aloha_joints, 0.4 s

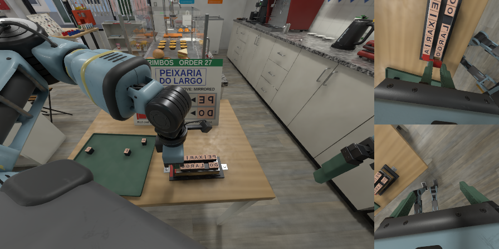R joints 137 52 -81 123 -69 103 -106, 400 -219 214, 0 0 -100, 0 -100 0, 110. L joints -37 141 71 132 99 -76 27, 371 143 91, 0 0 -100, -89 -47 0, 19. Torso joints 347. Base. Camera 208 33 450, 64 29 -71, 41 -91 0
[-0.653, 2.456, 1.248, 2.303, 1.731, -1.325, 0.464, 0.17, 2.391, 0.912, -1.405, 2.149, -1.211, 1.795, -1.850, 1.00, 0.347, 0.000, 0.000, 0.000]

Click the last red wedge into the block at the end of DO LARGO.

[-0.667, 2.458, 1.230, 2.305, 1.705, -1.310, 0.471, 0.12, 2.391, 0.912, -1.405, 2.149, -1.211, 1.795, -1.850, 1.00, 0.347, 0.000, 0.000, 0.000]
